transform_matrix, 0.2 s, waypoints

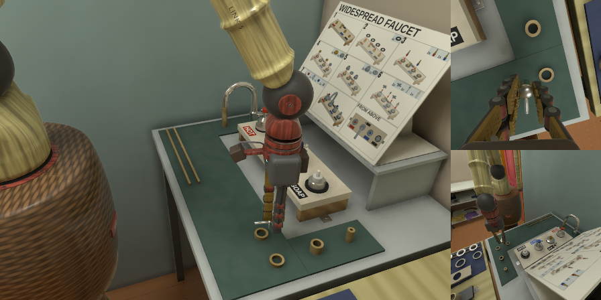R 548 -81 80, 0 0 -100, -5 -100 0, 21. Camera 398 -597 599, 8 83 -55, 100 -10 -1
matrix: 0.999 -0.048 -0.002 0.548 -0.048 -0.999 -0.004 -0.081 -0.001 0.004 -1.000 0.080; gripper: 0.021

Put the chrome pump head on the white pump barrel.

matrix: 0.999 0.039 -0.002 0.585 0.039 -0.999 0.004 -0.045 -0.002 -0.004 -1.000 0.101; gripper: 0.013
